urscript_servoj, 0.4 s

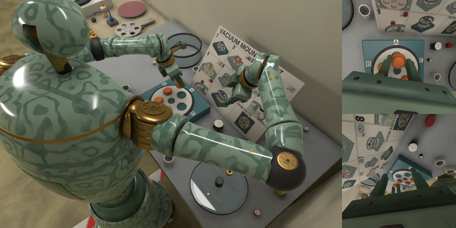R joints 75 94 -62 120 -94 87 75, 392 -371 196, 18 41 -89, -95 -18 -27, 62. L joints 78 -5 -73 92 93 -110 82, 429 -157 140, 20 -31 -93, -69 -72 9, 39. Torso joints 295. Base. Camera -178 -450 842, 51 29 -81, 43 -90 -6
servoj([1.3162, 1.6460, -1.0837, 2.0871, -1.6383, 1.5173, 1.3028]) # right
rq_move(111) # right
servoj([1.3688, -0.0944, -1.2794, 1.6137, 1.6232, -1.9189, 1.4330]) # left
rq_move(165) # left
set_torso([0.295])
set_base([0.000, 0.000, 0.0000])

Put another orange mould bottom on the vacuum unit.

servoj([1.2879, 1.6030, -1.0170, 2.0652, -1.9944, 1.8558, 1.2875]) # right
servoj([1.4053, -0.2214, -1.3698, 1.3820, 1.7359, -2.0061, 1.4181]) # left
rq_move(187) # left
set_base([0.000, 0.000, -0.0003])
